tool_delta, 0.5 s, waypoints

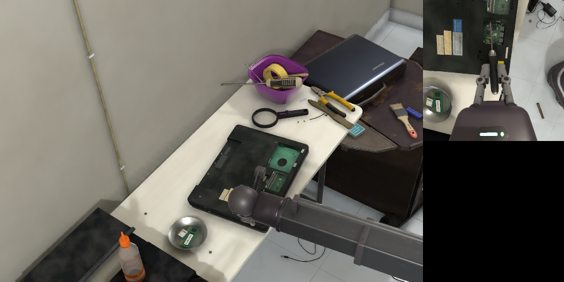R 32 1228 943, 17 85 50, 94 0 -33, 13. Camera 1292, -5 71 70, 100 7 0

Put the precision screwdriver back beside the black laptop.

R521500466500500500487
